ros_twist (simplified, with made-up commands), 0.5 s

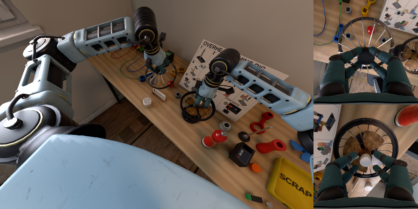R 461 -43 950, 0 0 -100, -99 -11 0, 36, tips 19 -26 131, 19 26 131, -19 25 131, -19 -26 131. L 497 197 1037, 37 -3 -93, -10 -100 0, 13, tips 20 14 129, 19 -15 130, -19 -16 130, -19 16 130. Base. Head 25 59. Camera 116 30 1383, 47 22 -85, 42 -91 0

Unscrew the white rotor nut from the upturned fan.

right_twist: {linear: {x: 0.002, y: -0.001, z: 0.001}, angular: {x: 0.00, y: 0.00, z: -2.05}}
right_gripper: {position: 0.035}
right_thumb: {thumb_x: 0.000, thumb_y: 0.000, thumb_z: 0.000}
right_index: {index_x: 0.000, index_y: 0.000, index_z: 0.000}
right_middle: {middle_x: 0.000, middle_y: 0.000, middle_z: 0.000}
right_ring: {ring_x: 0.000, ring_y: 0.000, ring_z: 0.000}
left_twist: {linear: {x: 0.000, y: 0.000, z: 0.000}, angular: {x: 0.00, y: 0.00, z: 0.00}}
left_gripper: {position: 0.000}
left_thumb: {thumb_x: 0.000, thumb_y: 0.000, thumb_z: 0.000}
left_index: {index_x: 0.000, index_y: 0.000, index_z: 0.000}
left_middle: {middle_x: 0.000, middle_y: 0.000, middle_z: 0.000}
left_ring: {ring_x: 0.000, ring_y: 0.000, ring_z: 0.000}
cmd_vel: {linear: {x: 0.000, y: 0.000}, angular: {z: 0.000}}
head: {pan: 0.00, tilt: 0.00}
